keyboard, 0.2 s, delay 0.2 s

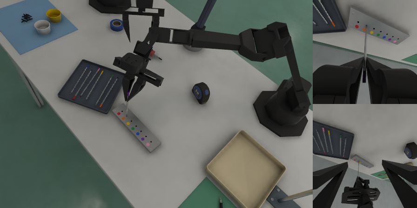R 18 544 603, 5 82 -58, 100 1 10, 66. L -9 582 383, -30 76 -57, 89 0 -45, 4. Camera 713, 11 84 53, 99 -14 0

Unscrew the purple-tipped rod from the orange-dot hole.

L> d1 f5 w1 e2 l1 z15
